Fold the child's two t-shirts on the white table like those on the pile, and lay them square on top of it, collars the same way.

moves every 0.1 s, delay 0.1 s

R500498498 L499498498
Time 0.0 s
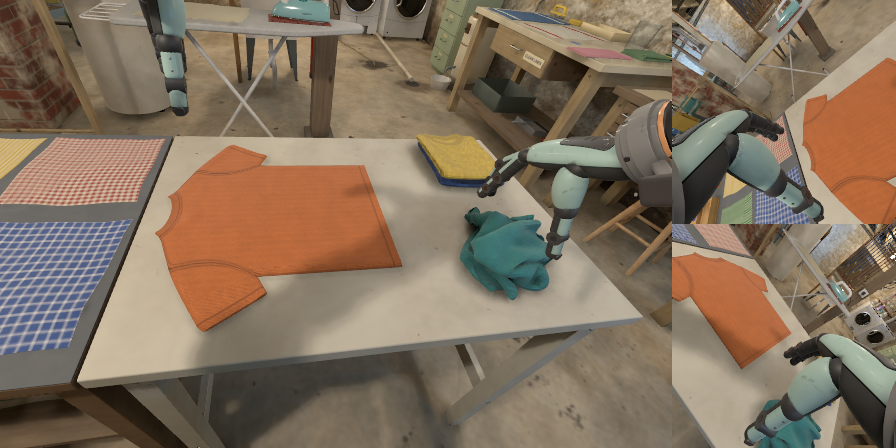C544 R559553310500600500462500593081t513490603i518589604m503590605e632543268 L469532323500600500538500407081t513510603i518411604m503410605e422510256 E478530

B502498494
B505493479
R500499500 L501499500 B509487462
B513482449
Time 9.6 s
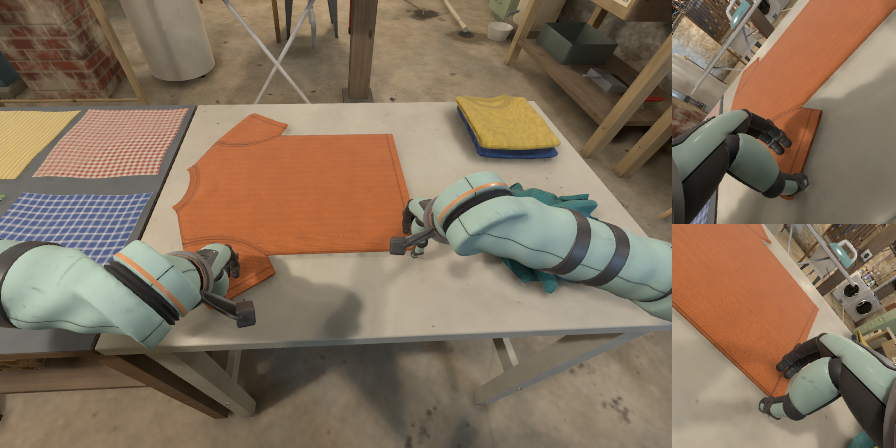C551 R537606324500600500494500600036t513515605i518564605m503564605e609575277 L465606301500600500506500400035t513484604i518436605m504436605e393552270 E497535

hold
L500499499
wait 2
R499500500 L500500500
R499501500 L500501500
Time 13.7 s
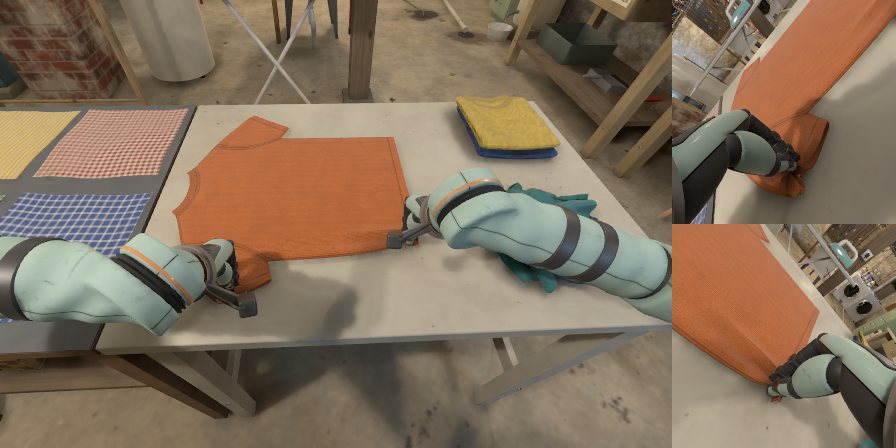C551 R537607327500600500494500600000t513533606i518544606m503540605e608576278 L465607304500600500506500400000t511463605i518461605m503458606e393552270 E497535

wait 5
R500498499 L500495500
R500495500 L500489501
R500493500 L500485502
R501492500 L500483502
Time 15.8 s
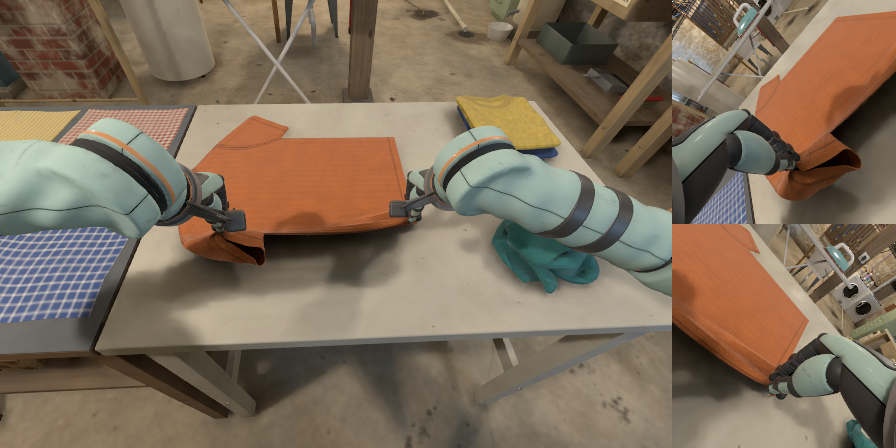C551 R536597331500600500494500600000t514535606i518546607m504533601e606569281 L464586316500600500506500400000t511462604i518461605m503458606e394540271 E497535

R500496501 L500494505
hold
hold
hold
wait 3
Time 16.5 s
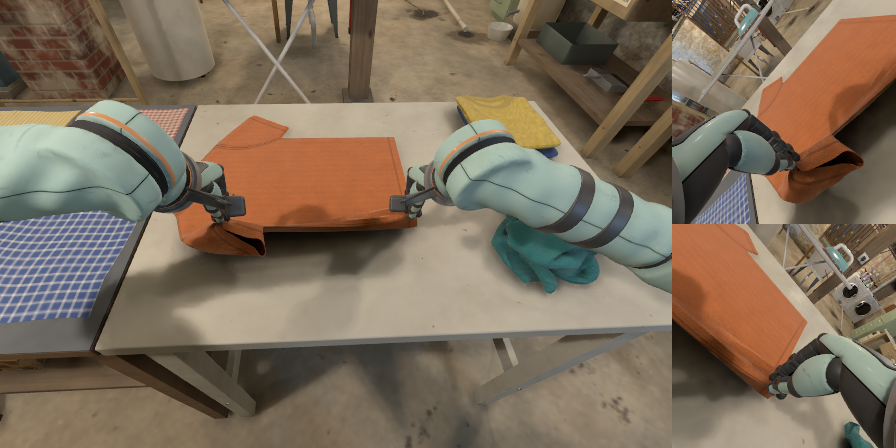C551 R537596332500600500494500600000t514535606i518546607m504533601e606569282 L464585317500600500506500400000t511462604i518461605m503458606e394539271 E497535

R500497501 L500495505
R500496504499500500500 L499492511499500500500
R499496505498500500500 L499491514498500500500
R499496505 L499492514498500500500
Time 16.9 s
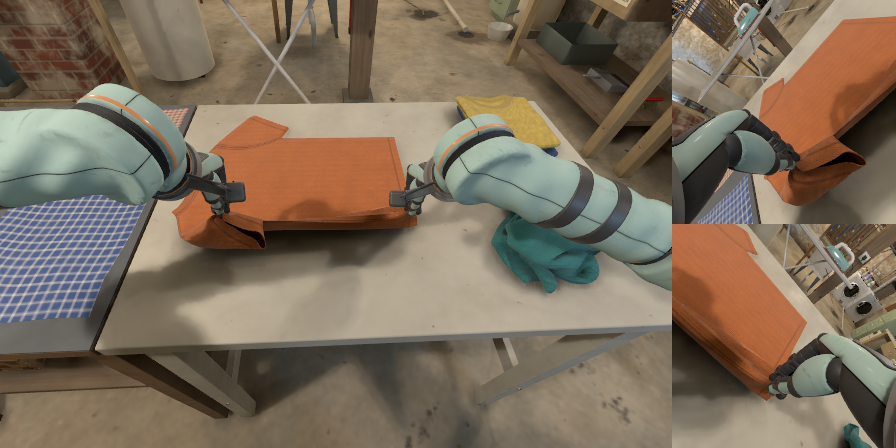C551 R536596333500600498494502600000t514535606i518546607m504533601e605568283 L464582322500600498506498400000t511462604i518461605m503458606e395539272 E497535

R500496505499500500500 L499493515
R500496505498500500500 L499493516498500500500
R500497506498500500500 L499494516
R499497507498500499500 L499496517498500500500
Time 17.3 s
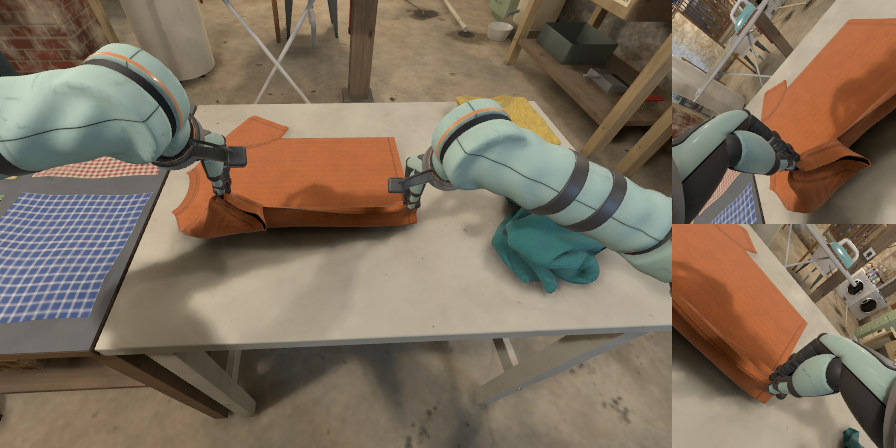C551 R536595336500600495494505600000t514535606i518546607m504533601e604568284 L464580329500600495506495400000t511462604i518461605m503458606e398538274 E497535

R499497506498500499500 L499497518498500499500
R500498506497500500500 L499498519498500499500
R500499507497500500500 L499501519498500500500
R500500507498500500500 L500503520497500500500
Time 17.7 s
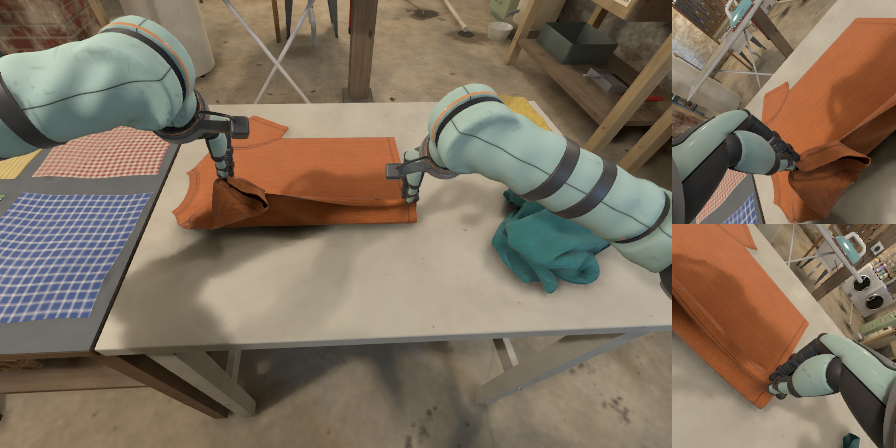C551 R536595340501600491494509599000t514535606i518546607m504533601e601567286 L463580338501600491506491401000t511462604i518461605m503458606e401540277 E497535

R499501507497500500500 L499505520497500500500
R499501507497500500500 L499506520498500500500
R500502506497500500500 L499507520498500500500
R500502505497500500500 L499508518497500500500
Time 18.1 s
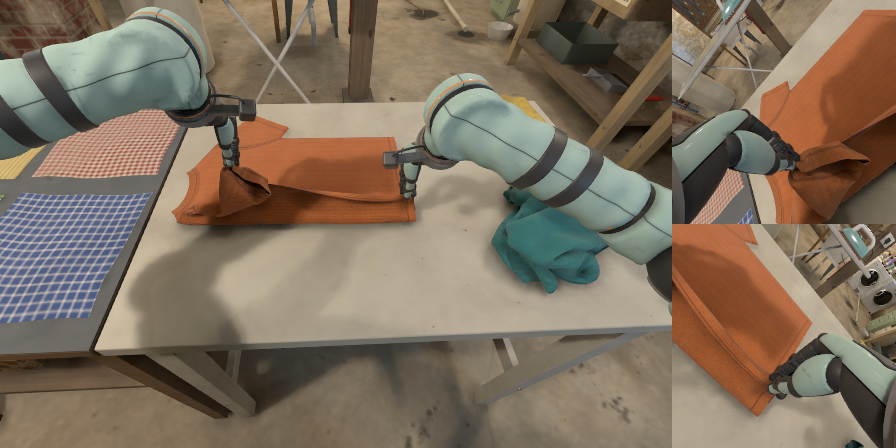C551 R536596343501599486494514599000t514535606i518546607m504533601e599567287 L463583347501599486505486401000t511462604i518461605m503458606e407543281 E497535

R500502505498500500500 L499509516497500500500
R500502505498500500500 L499509515498500500500
R499502505497500500500 L499510514498500500500
R499502504497500500500 L499511512497500500500
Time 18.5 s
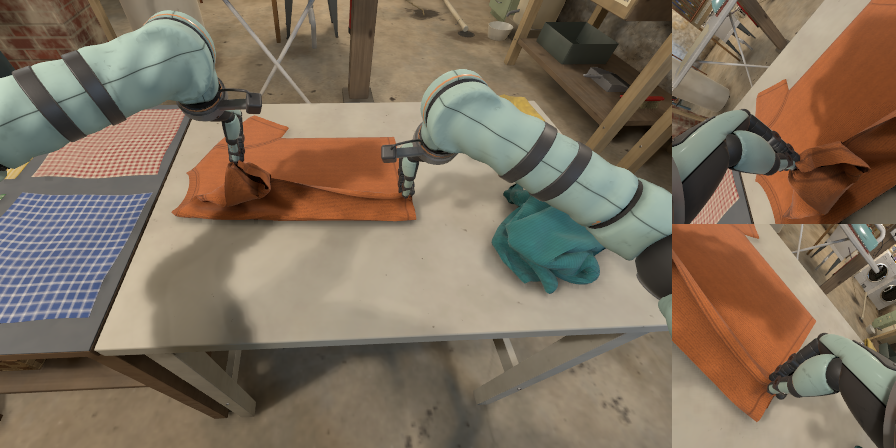C551 R536598345501598481494519598000t514535606i518546607m504533601e596567288 L462588354501598481505481402000t511462604i518461605m503458606e412546284 E497535

R500503504497500500500 L499512511497499500500
R500503503498500499500i496469482 L499512510498499500500
R500503502498500499500 L500513508498500500500
R500503502498500500500 L500513507
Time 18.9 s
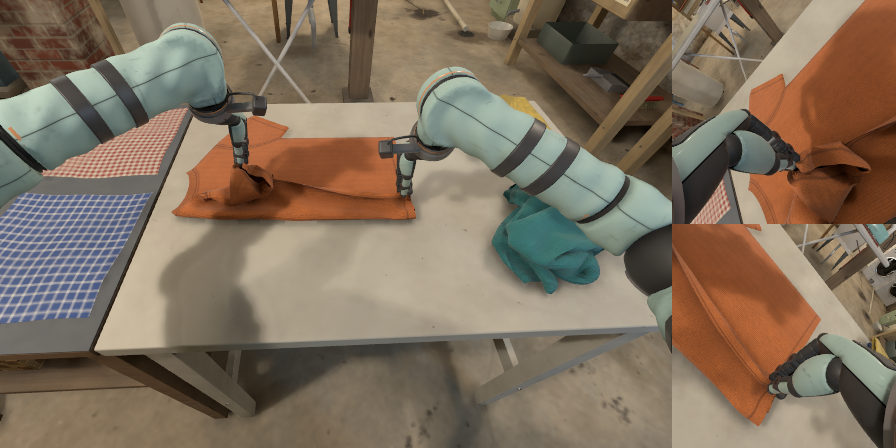C551 R536600347502597477494523597000t514535606i519546607m504533601e594567289 L462595359501597476506476403000t511462604i518461605m503458606e418549286 E497535

R499503502498500500500 L499512507499500500500
R500503502498500500500 L499511505498500500500
R500501500 L499506502
R500499499
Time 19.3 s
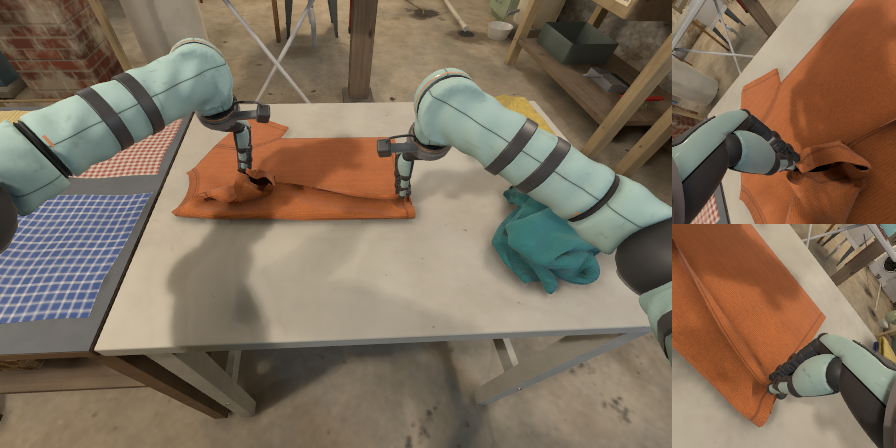C551 R535601348502597474494526596000t514535606i519546607m504533601e593567289 L462600362501597474506474404000t511462604i518461605m503458606e421552287 E497535

L500498498
hold
hold
hold
R500496498 L500493494
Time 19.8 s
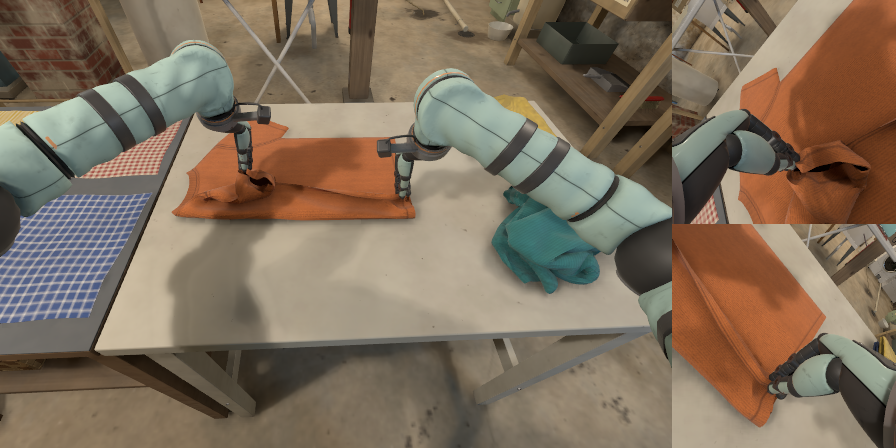C551 R535601348502597475494525597000t514535606i519546607m504533601e593567290 L462600362501597474506474404000t511462604i518461605m503458606e421552287 E497535

R500494496 L500487489
R501493494 L500484486
R501493494 L500484485
R500493494 L500485484
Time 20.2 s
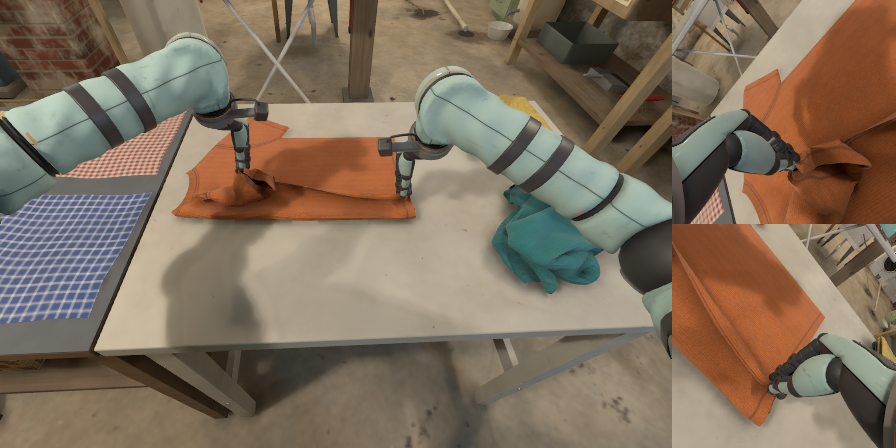C551 R536600347502597475494525597000t514535606i519546607m504533601e594566289 L462595358501597475506475403000t511462604i518461605m503458606e416549286 E497535

R500494493 L501486483
R501495492 L500487482
R501495491 L500488480
R501496490499500500500 L501490478
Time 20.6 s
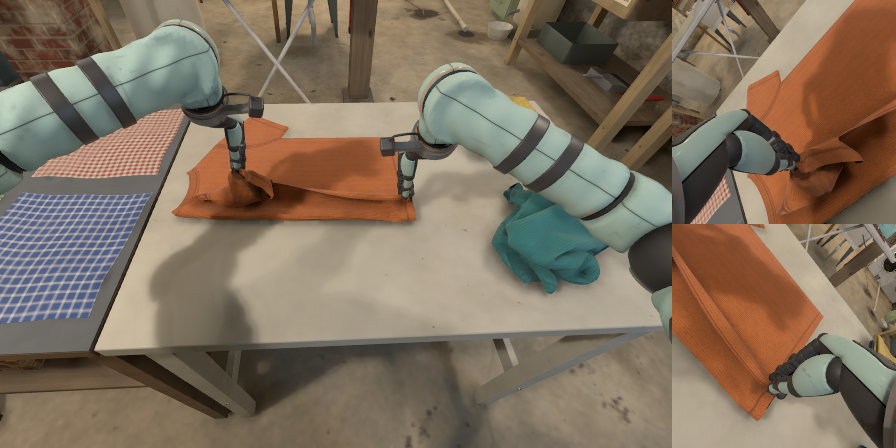C551 R536598344502597475494525597000t514535606i519546607m504533601e596565289 L462590350501597475506475403000t511462604i518461605m503458606e411546283 E497535

R501497488 L501493476
R501497486 L500494472
R501497484 L500494469
R501498483e505504496 L501494470
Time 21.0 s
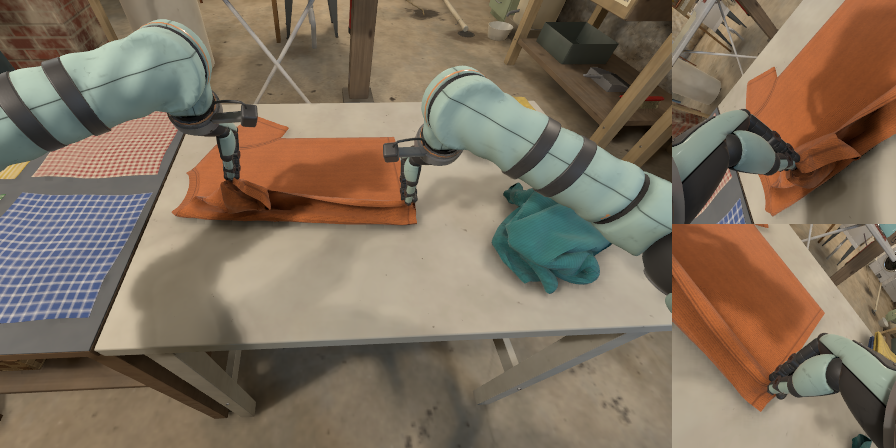C551 R536597339502597474494526596000t514535606i519546607m504533601e599564287 L462587339501597475506475403000t511462604i518461605m503458606e404543279 E497535

R501498484 L501495473
R501499489499500500500 L501497481498500500500
R501500494498500500500 L500501490497500499500
R500504501495500500500 L498510502494500499500
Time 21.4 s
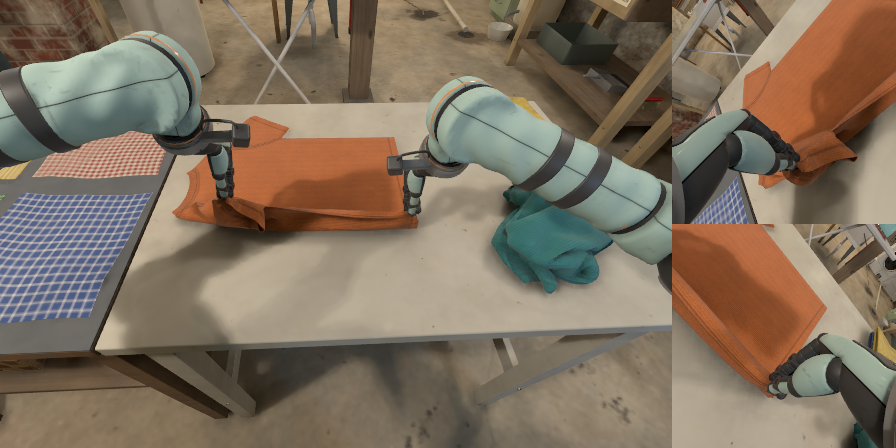C551 R537597334502596473494527596000t514535606i519546607m504533601e601565286 L463586330502597474506474404000t511462604i518461605m503458606e400541277 E497535

R499508506492500499500 L498518511492500500500
R499508507493500499500 L498517515493501500500
R500505507495500500500 L498513516495500500500
R500503507496500500500 L498511516496500500500
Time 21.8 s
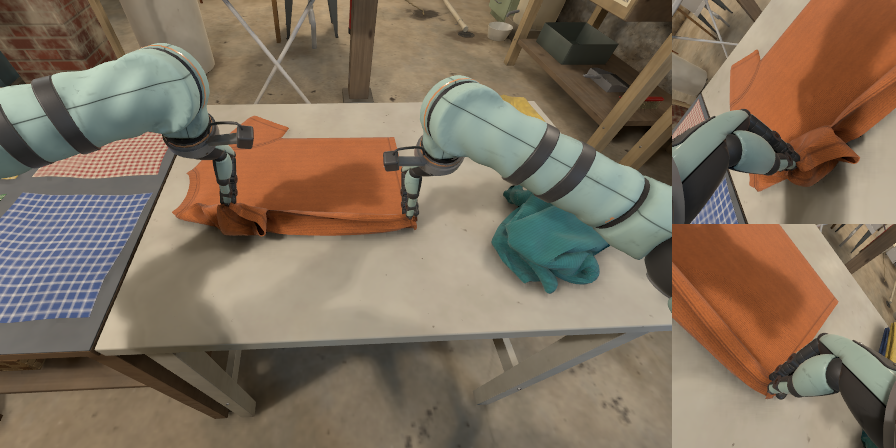C551 R537601336503593464495536593000t514536605i519546607m504533601e597565288 L462593334502593464505464407000t511462604i518461605m503458606e405545280 E497535

R500502507497500500500 L499510516496500500500
R500502508497500500500 L499508517496500500500
R500502508497500500500 L499506518497500500500
R500501508497500500500 L500505519498500499500
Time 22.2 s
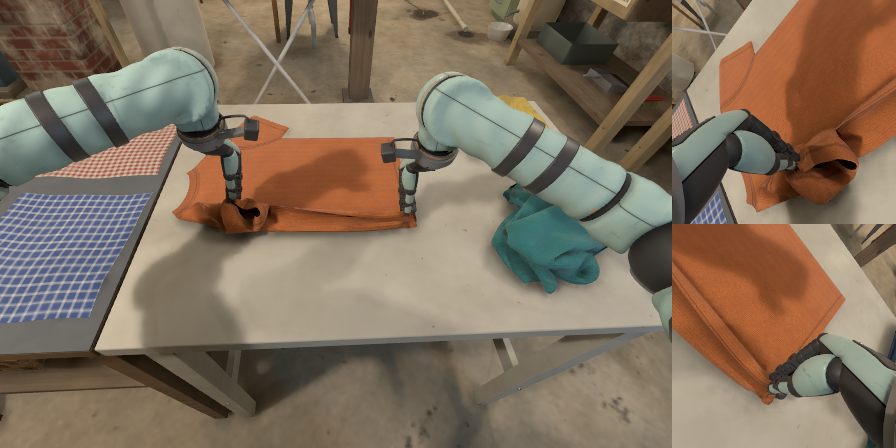C551 R537602340503591458494542591000t514536605i519546607m504533601e594566290 L461598342502591458505458410000t511462604i518461605m503458606e412549284 E497535

R499500508497500500500 L500504519498500500500
R499499508497500499500 L499502518497500500500
R499499507498500499500 L499501515498500500500
R500499504499500500500 L500500508499500500500
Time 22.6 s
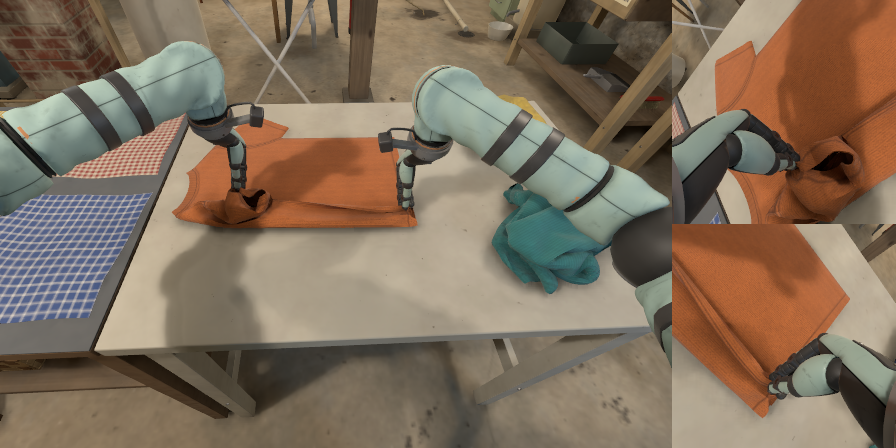C551 R536603343503589454495546588000t514536605i519546607m504533601e589565292 L461600351503588453505453412000t511462604i518461605m503458606e421550287 E497535

hold
hold
hold
hold
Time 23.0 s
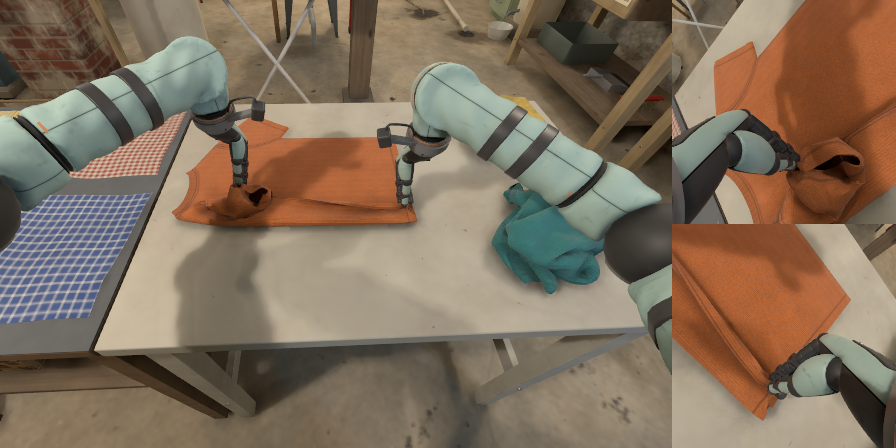C551 R536603344503588453495547588000t514536605i519546607m504533601e589565292 L461600352503588453505453412000t511462604i518461605m503458606e422550288 E497535

hold
L500498499
R500498499501500500500 L500499501502500501500
R500498499504500500500 L500500504504500501500
R500499500506500500500 L499502506506500500500
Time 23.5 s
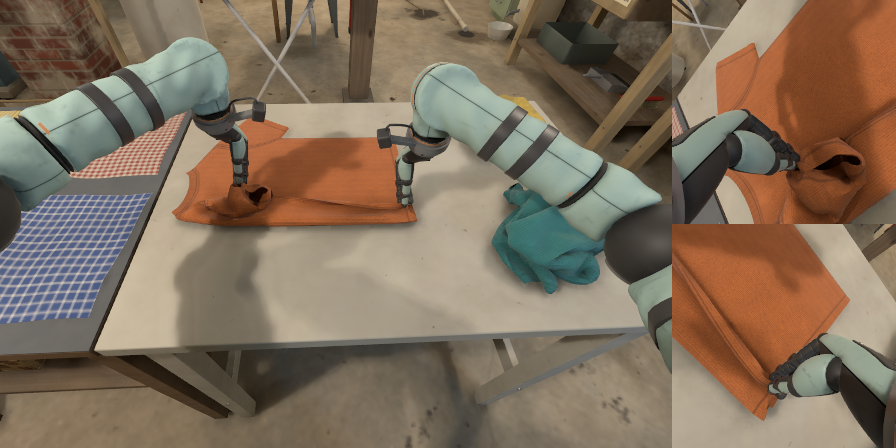C551 R536603344503590456495544589000t514536605i519546607m504533601e590565291 L461601354503589455506455411000t511462604i518461605m503458606e422551288 E497535

R500499500506500500500 L499502506506500500500
R500499500506500501500 L499502507506500500500
R500499500506500501500 L500502507507500500500
R500499499505500500500 L500502504505500500500
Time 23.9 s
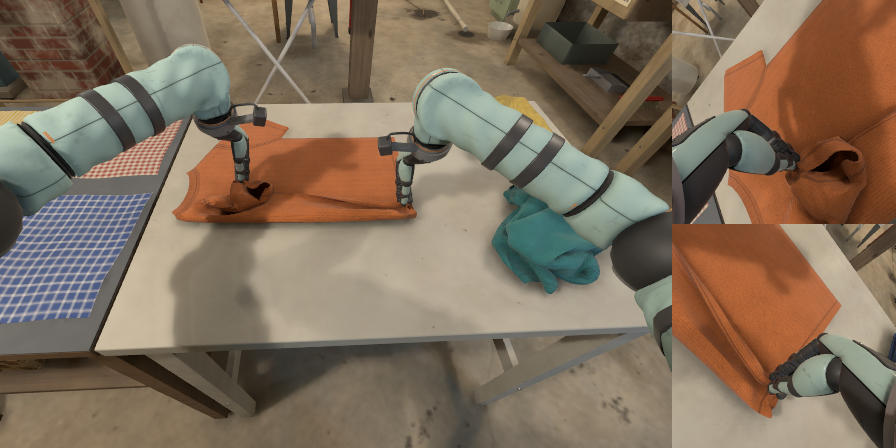C551 R536604345502593464494536593000t514536605i519546607m504533601e592567290 L461602358503593464505464407000t511462604i518461605m503458606e421552287 E497535

L499500501
L500498499501500500500
hold
hold
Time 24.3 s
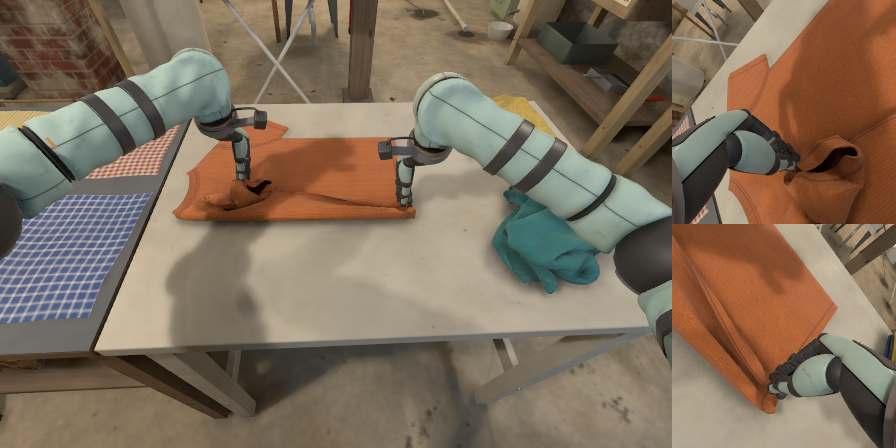C551 R536604345502594466494534594000t514536605i519546607m504533601e592567290 L461603358502594466505466406000t511462604i518461605m503459606e421553287 E497535

hold
R500498500504500500500t505539477i496472484m500498498 L499498500504500501500t507465478i496522486m502513491
R500498501507500501500t502521490i498487494m500507502 L499498501507500501500t505483491i499508495m501503496
R500498501508500501500t499494499i499504498m500518504 L500498501508500500500t502508500i500490501m501489499
R500499501509500500500t499485499i499513499m499522504 L500498500509500500500t502518500i499481501m501484499
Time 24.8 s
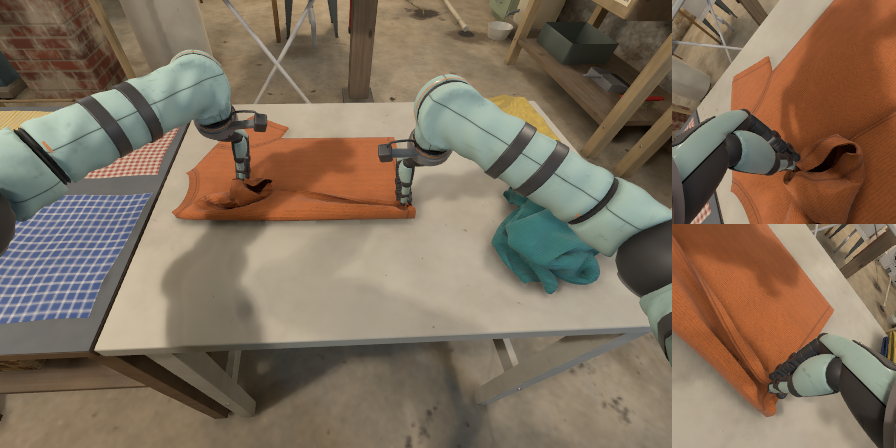C551 R536604346502596472494528596000t514537605i519548607m504536601e594569288 L460603359502596472506472404000t511461604i520461604m503457606e418553286 E497535

R500498501509500500500t499480499i499511498m499520504 L499499500509500500500t501522501i497479501m501484500
R499498501508500501500t499485500m499513502 L500499501509500500500i498485500m500490500
R500499501508500501500t500494500i500502500m500505501 L500498501509500501500t500506500i499495500m500497500
R500498501508500500500 L500498501508500501500t501500500i500501500
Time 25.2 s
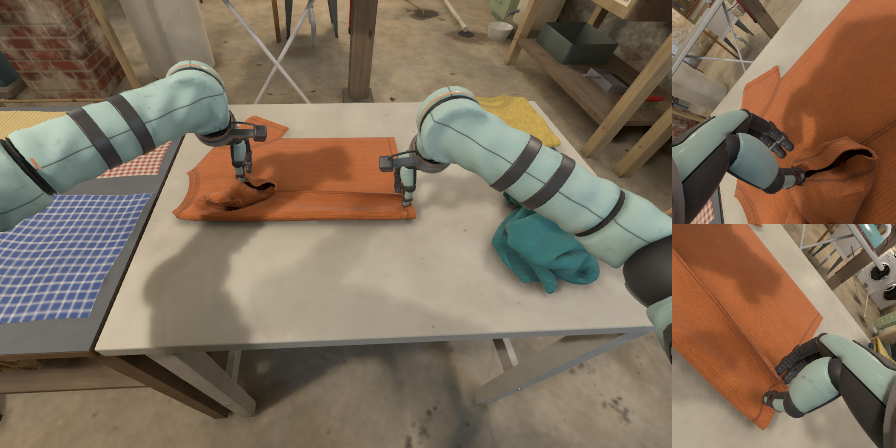C551 R536604348501599485494515599027t513520604i518559605m503558605e597571287 L460603361501599486506486401029t512481604i518440605m504440605e414554284 E497535

R500498500505500500500 Lt500498500i500502500
Rt500501500
hold
hold
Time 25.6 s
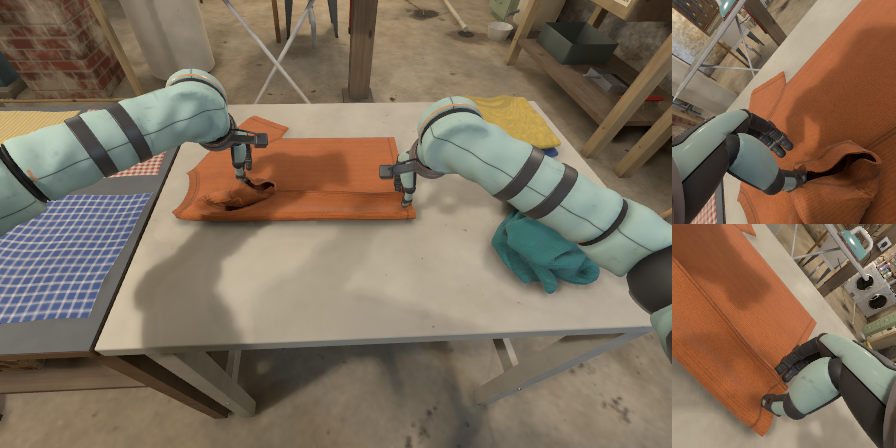C551 R536604348501600491494509599026t513520604i518559605m504559606e597572286 L460603361500600491506491401026t513480604i518441605m504441605e413554284 E497535

hold
R499498503502500500500 L500498504502500500500
R499498508503500500500 L500498510503500500500
R500498510503500500500 L499499513503500500500
R500498511504500500500 L499499513504500500500
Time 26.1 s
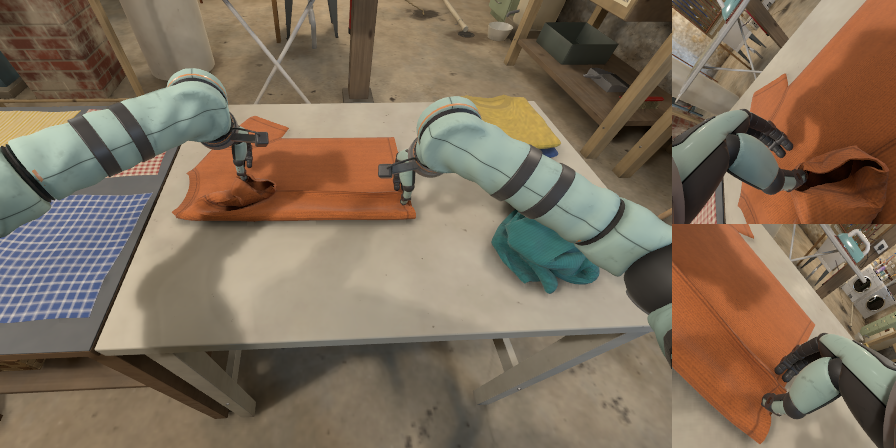C551 R536604351501600494494506600026t513520604i518559605m504559606e596572287 L460603365500600493506493400026t513480604i518441605m504441605e415555285 E497535

R499498511504500500500 L499498512505500500500
R499498510504500501500 L499497511504500500500
R499497509505500501500 L500496509504500500500
R500495508504500500500 L500495508504500500500
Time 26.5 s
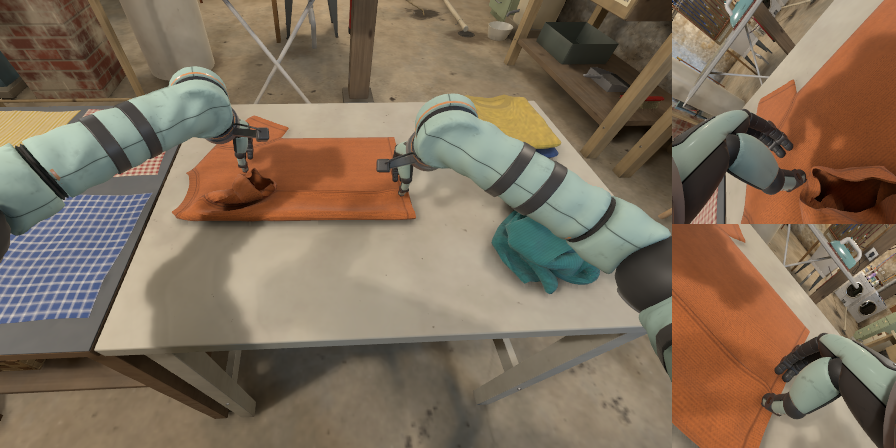C551 R536604356500600499494501600026t513520604i518559605m504559606e595573287 L460603371500600499506499400026t513480604i518441605m504441605e418556286 E497535

R500491508504500500500 L499492507504500500500
R499487507504500500500 L499488506504500500500
R499484506503500500500 L500485505504500501500
R499483505503500500500 L500484503503500500500e504492502
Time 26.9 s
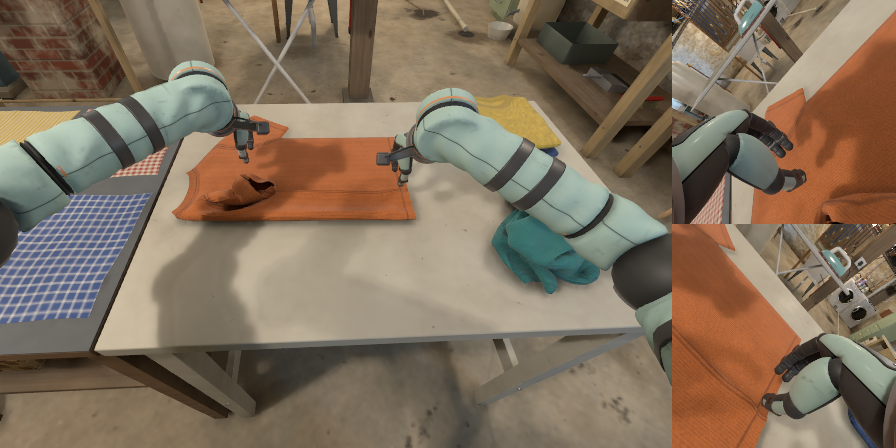C551 R535600360500600505494495600026t513520604i518559605m504559606e593571288 L459599374500600505506505400026t513480604i518441605m504441605e419555286 E497535

R500483504503500500500 L500485501503500500500
R500484502503500500500 L500486500
R500490501 L500491499501500500500
hold
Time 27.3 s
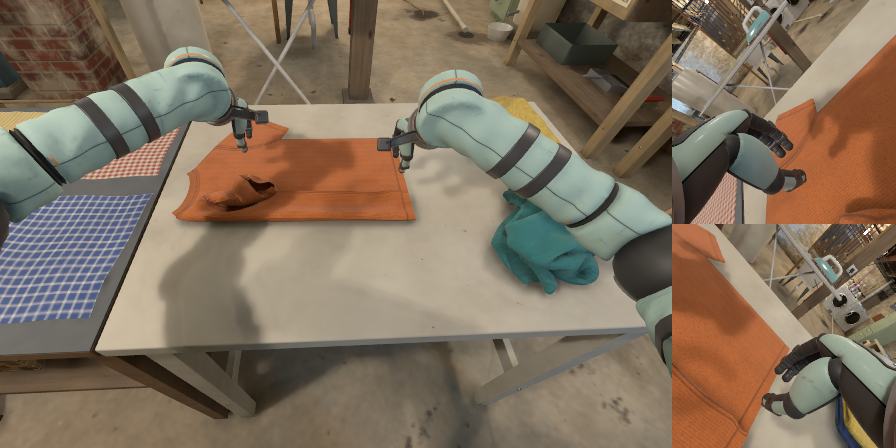C551 R535594363500600509494491599026t513520604i518559605m504559606e593569289 L459594376500600508506508401026t513480604i518441605m504441605e418552287 E497535

L500498499
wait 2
R500498498
hold
L499498498
hold
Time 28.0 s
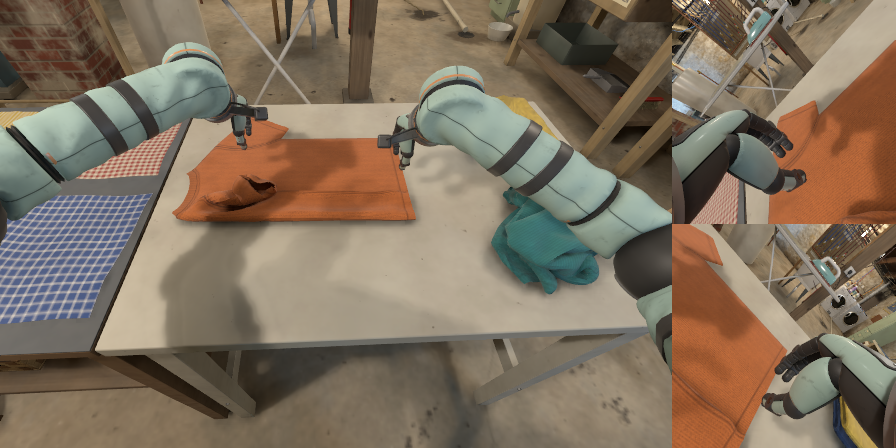C551 R535594363500600509494491599026t513520604i518559605m504559606e593569289 L459594376500600509506509401026t513480604i518441605m504441605e418552286 E497535

L500498498
hold
hold
L502498494499504500500t500502500i500498500m500498500
L503499489499509500500
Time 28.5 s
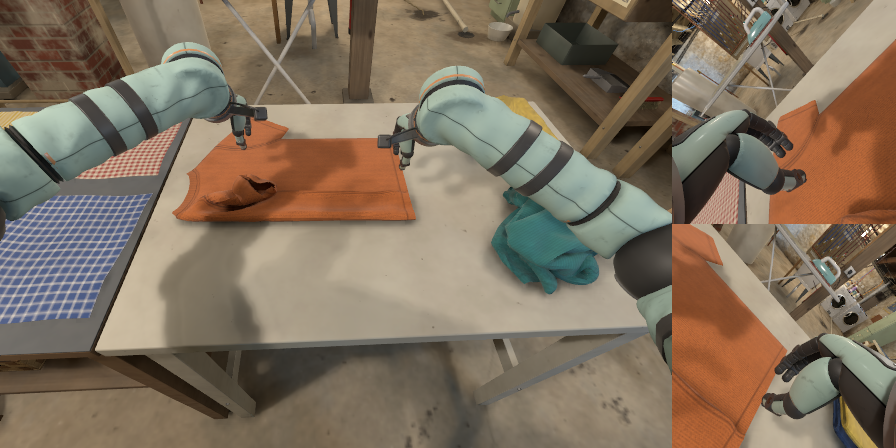C551 R535594363500600509494491599026t513520604i518559605m504559606e593569289 L460593375500600508503508400027t513480604i518441605m504441605e417552286 E497535

L503499486498511501500m500499500
L502499485497512501500
L503500484497513500500
L504500484497514500500
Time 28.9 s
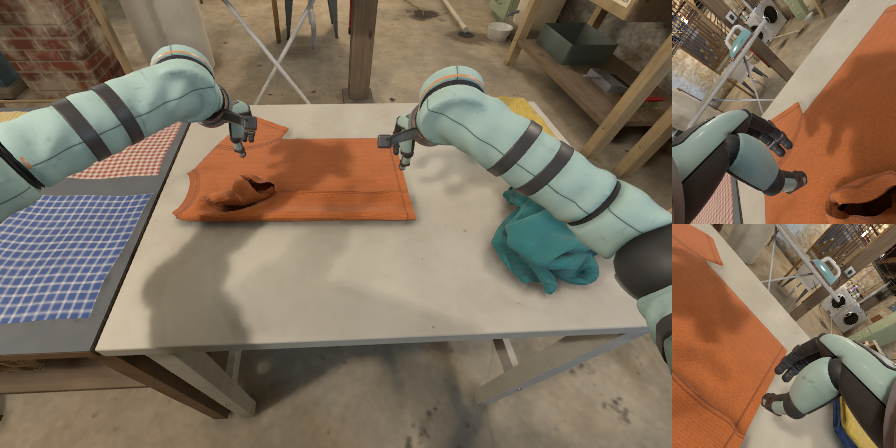C551 R535594363500600509494491599026t513520604i518559605m504559606e593569289 L461594369500600505485505401030t512482604i518439605m504439605e412552284 E497535

L504501484497515500500
L503502483497515500500
L503504482498514500500
L502507483499513500500
